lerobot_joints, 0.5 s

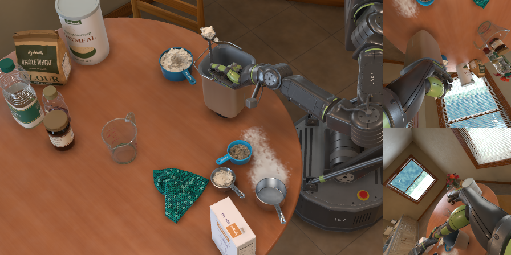R joints 71 55 -20 127 -97 67 -70, 410 -118 578, 14 97 -19, 99 -15 -7, 96, tips 15 -12 123, 21 106 124, 4 106 125, -13 107 122, -28 104 102. L joints 113 89 -121 130 -119 24 37, 485 277 304, 91 -40 13, -5 20 98, 0, tips 15 -40 123, 24 -52 124, 5 -53 123, -10 -43 56, -22 -42 50. Torso joints 425. Camera 306 1523 1734, 12 -58 -81, -99 -13 -6
{"right_j1.pos": 71.2, "right_j2.pos": 54.5, "right_j3.pos": -20.0, "right_j4.pos": 126.7, "right_j5.pos": -97.5, "right_j6.pos": 67.0, "right_j7.pos": -69.5, "right_grip.pos": 100, "right_thumb_x.pos": 14.9, "right_thumb_y.pos": -12.0, "right_thumb_z.pos": 123.1, "right_index_x.pos": 21.1, "right_index_y.pos": 105.6, "right_index_z.pos": 124.2, "right_middle_x.pos": 3.9, "right_middle_y.pos": 106.3, "right_middle_z.pos": 125.3, "right_ring_x.pos": -12.5, "right_ring_y.pos": 106.7, "right_ring_z.pos": 121.6, "right_little_x.pos": -28.1, "right_little_y.pos": 104.3, "right_little_z.pos": 102.2, "left_j1.pos": 112.5, "left_j2.pos": 89.4, "left_j3.pos": -121.3, "left_j4.pos": 129.9, "left_j5.pos": -118.8, "left_j6.pos": 24.4, "left_j7.pos": 37.3, "left_grip.pos": 0, "left_thumb_x.pos": 15.1, "left_thumb_y.pos": -40.0, "left_thumb_z.pos": 123.4, "left_index_x.pos": 23.9, "left_index_y.pos": -52.1, "left_index_z.pos": 124.1, "left_middle_x.pos": 5.4, "left_middle_y.pos": -52.7, "left_middle_z.pos": 123.4, "left_ring_x.pos": -10.3, "left_ring_y.pos": -43.0, "left_ring_z.pos": 55.6, "left_little_x.pos": -21.9, "left_little_y.pos": -41.9, "left_little_z.pos": 50.4, "t1.pos": 425.4}

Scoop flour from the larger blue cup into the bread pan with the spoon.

{"right_j1.pos": 71.2, "right_j2.pos": 54.5, "right_j3.pos": -20.0, "right_j4.pos": 126.7, "right_j5.pos": -97.5, "right_j6.pos": 67.0, "right_j7.pos": -69.5, "right_grip.pos": 100, "right_thumb_x.pos": 14.9, "right_thumb_y.pos": -12.0, "right_thumb_z.pos": 123.1, "right_index_x.pos": 21.1, "right_index_y.pos": 105.6, "right_index_z.pos": 124.3, "right_middle_x.pos": 3.9, "right_middle_y.pos": 106.3, "right_middle_z.pos": 125.3, "right_ring_x.pos": -12.6, "right_ring_y.pos": 106.7, "right_ring_z.pos": 121.6, "right_little_x.pos": -28.2, "right_little_y.pos": 104.3, "right_little_z.pos": 102.2, "left_j1.pos": 112.0, "left_j2.pos": 98.7, "left_j3.pos": -121.3, "left_j4.pos": 120.9, "left_j5.pos": -68.5, "left_j6.pos": 27.7, "left_j7.pos": -25.6, "left_grip.pos": 0, "left_thumb_x.pos": 16.3, "left_thumb_y.pos": -51.9, "left_thumb_z.pos": 118.9, "left_index_x.pos": 22.8, "left_index_y.pos": -48.3, "left_index_z.pos": 122.6, "left_middle_x.pos": 4.7, "left_middle_y.pos": -45.7, "left_middle_z.pos": 119.8, "left_ring_x.pos": -10.6, "left_ring_y.pos": -43.3, "left_ring_z.pos": 55.5, "left_little_x.pos": -21.5, "left_little_y.pos": -41.9, "left_little_z.pos": 50.3, "t1.pos": 425.3}
